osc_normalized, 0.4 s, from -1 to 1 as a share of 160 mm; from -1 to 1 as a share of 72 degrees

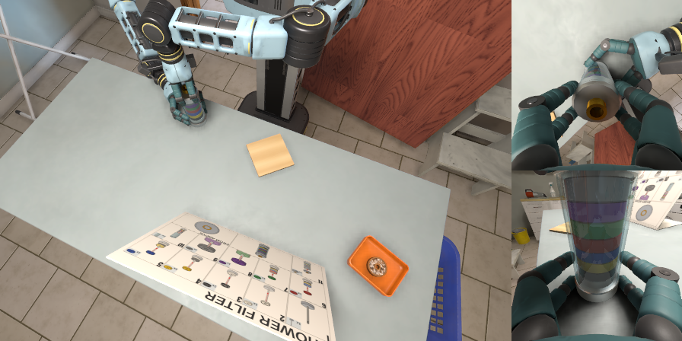R 435 -101 30, 40 90 -18, 91 -41 1, 52, tips 19 -33 130, 19 35 131, -19 35 130, -19 -35 131. L 437 -96 138, 0 1 -100, -78 -63 -1, 43, tips 19 30 130, 19 -30 131, -19 -30 131, -19 29 131. Base. Camera 794 294 725, -34 -17 -93, -41 91 -1

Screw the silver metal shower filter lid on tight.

[0.000, 0.000, 0.000, 0.000, 0.000, 0.000, 0.34, 0.000, 0.000, 0.000, 0.000, 0.000, 0.000, 0.000, 0.000, 0.000, 0.000, 0.000, 0.000, -0.003, -0.003, -0.001, 0.001, 0.001, -0.196, 0.49, 0.000, 0.000, 0.000, 0.000, 0.000, 0.000, 0.000, 0.000, 0.000, 0.000, 0.000, 0.000, 0.000, 0.000, 0.000]
